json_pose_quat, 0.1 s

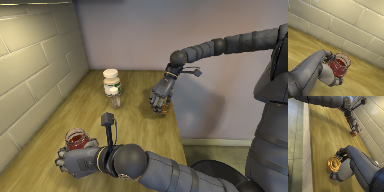R 394 257 49, 0 0 -100, -7 100 0, 54, tips 15 13 124, 21 82 125, 4 81 125, -13 75 122, -27 77 109. L 448 619 69, 82 -23 -52, -27 -96 0, 64, tips 13 -8 124, 21 -87 125, 4 -87 126, -13 -86 122, -28 -84 109. Camera 113 664 450, 58 -58 -57, -70 -71 1
{"right": {"position": [0.394, 0.257, 0.049], "rotation": [0.000, 0.038, -0.999, 0.000], "gripper": 0.054, "thumb": [0.015, 0.013, 0.124], "index": [0.021, 0.082, 0.125], "middle": [0.004, 0.081, 0.125], "ring": [-0.013, 0.075, 0.122], "little": [-0.027, 0.077, 0.109]}, "left": {"position": [0.448, 0.619, 0.069], "rotation": [0.068, 0.863, -0.117, 0.486], "gripper": 0.064, "thumb": [0.013, -0.008, 0.124], "index": [0.021, -0.087, 0.125], "middle": [0.004, -0.087, 0.126], "ring": [-0.013, -0.086, 0.122], "little": [-0.028, -0.084, 0.109]}}

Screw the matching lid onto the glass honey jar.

{"right": {"position": [0.423, 0.228, 0.075], "rotation": [0.000, 0.107, -0.994, 0.000], "gripper": 0.039, "thumb": [0.016, 0.026, 0.123], "index": [0.021, 0.075, 0.125], "middle": [0.004, 0.075, 0.124]}, "left": {"position": [0.455, 0.576, 0.077], "rotation": [0.078, 0.861, -0.136, 0.485], "gripper": 0.049, "thumb": [0.015, -0.025, 0.123], "index": [0.021, -0.077, 0.125], "middle": [0.004, -0.083, 0.125], "ring": [-0.013, -0.083, 0.122]}}
